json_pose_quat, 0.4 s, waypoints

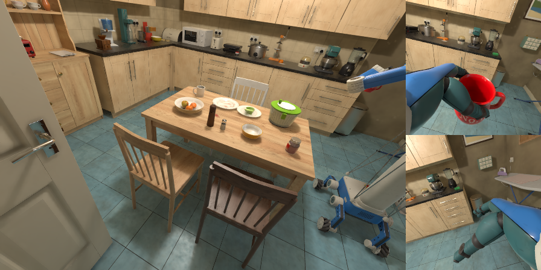R 479 -202 171, 39 73 -56, 88 -47 0, 96, tips 15 -12 123, 21 106 124, 4 106 125. L 529 238 204, 37 -69 -62, -88 -47 1, 76, tips 15 -3 125, 21 -91 125, 4 -95 126. Base. Camera -1427 1011 525, 76 28 -58, 42 -90 12
{"right": {"position": [0.479, -0.202, 0.171], "rotation": [0.243, -0.757, -0.456, -0.401], "gripper": 0.096, "thumb": [0.015, -0.012, 0.123], "index": [0.021, 0.106, 0.124], "middle": [0.004, 0.106, 0.125]}, "left": {"position": [0.529, 0.238, 0.204], "rotation": [0.226, 0.773, -0.462, 0.372], "gripper": 0.076, "thumb": [0.015, -0.003, 0.125], "index": [0.021, -0.091, 0.125], "middle": [0.004, -0.095, 0.126]}, "base": [0.000, 0.000, 0.000]}

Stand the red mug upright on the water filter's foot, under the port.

{"right": {"position": [0.478, -0.202, 0.171]}, "left": {"position": [0.528, 0.238, 0.205], "rotation": [0.225, 0.774, -0.458, 0.375], "gripper": 0.061, "thumb": [0.017, -0.029, 0.124], "index": [0.020, -0.076, 0.126], "middle": [0.005, -0.086, 0.126]}, "base": [0.045, -0.002, 0.000]}
